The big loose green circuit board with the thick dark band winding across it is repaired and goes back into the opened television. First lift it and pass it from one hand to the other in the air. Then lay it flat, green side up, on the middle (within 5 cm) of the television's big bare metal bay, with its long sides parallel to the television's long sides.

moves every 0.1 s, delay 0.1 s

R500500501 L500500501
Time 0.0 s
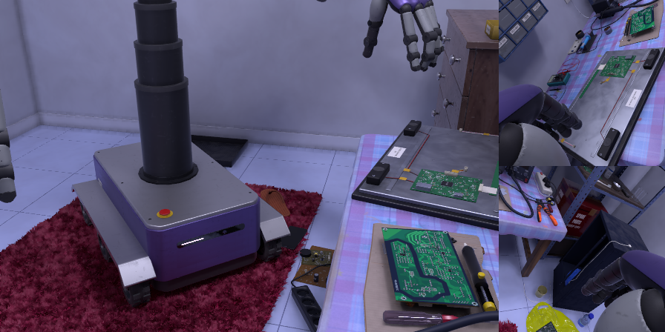C524 R407576423500600500549500413168t526482716i537682718m507683719r478684713l451681680e281488511 L605578611500600500451500587168t526518716i537318718m507317719r478316713l451319680e572538759

hold
R501501502
R503502503501500499500
R507503505502500497500
R510503505503501496500
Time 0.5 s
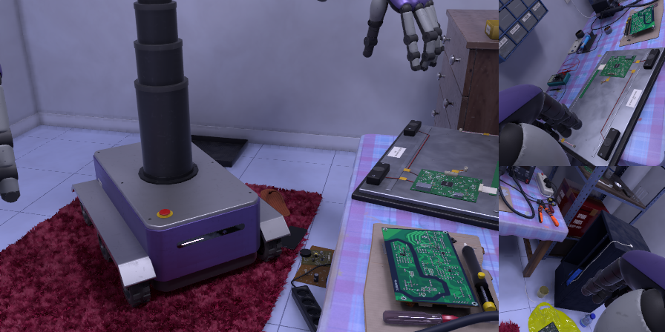C524 R410577424502600503549501413168t526482716i537682718m507683719r478684713l451681680e281488510 L605578611500600500451500587168t526518716i537318718m507317719r478316713l451319680e572538758

R512503507504501496500
R515503509504501495500e513507492
R518503510505502494500e513507492
R521503511505502493500e515509492
R523504512506502492500e516510492
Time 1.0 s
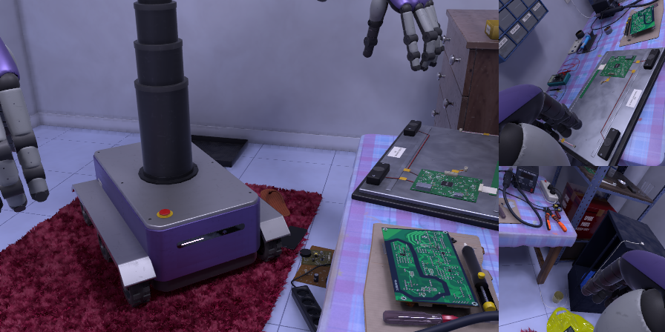C524 R420579430513598512547505412168t526482716i537682718m507683719r478684713l451681680e284490509 L605578611500600500451500587168t526518716i537318718m507317719r478316713l451319680e572538758

R526503514507503491500e516510491
R528502515508503490500e517510491
R531500516509503489500e518511491
R533499516510504489500e519511491
R535498517511505489500e521512490
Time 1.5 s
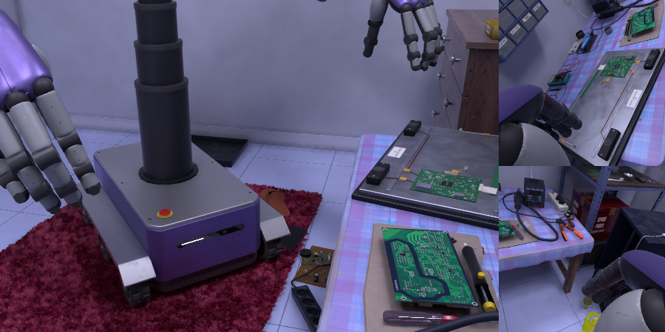C524 R436579437529592527544512411168t526481716i537682718m507683719r478684713l451681680e289493506 L605578611500600500451500587168t526518716i537318718m507317719r478316713l451319680e572538758

R538496517512505488500e521511490
R539493517512505487500e522511490
R539491516513506487500e521511491
R541489517514507486500e523512491
R542487515514508486500e523512491
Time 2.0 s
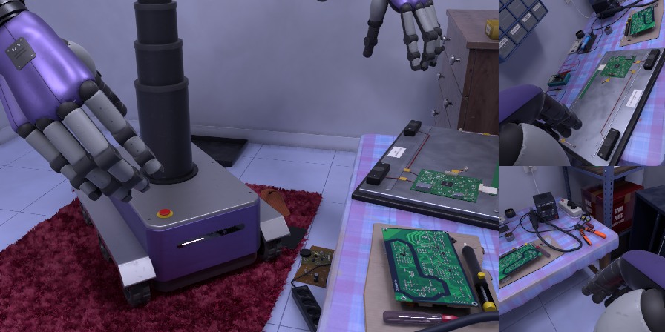C524 R459574447551573544539526412168t526481716i537682718m507683719r478684713l451681680e297497502 L605578611500600500451500587168t526518716i537318718m507317719r478316713l451319680e572538758

R543485514515509486500e525511491
R542483511517509486500e527511490
R543480509517509485500e528511490
R542480506518510486500e528510490
R542477505519511487500e529510491
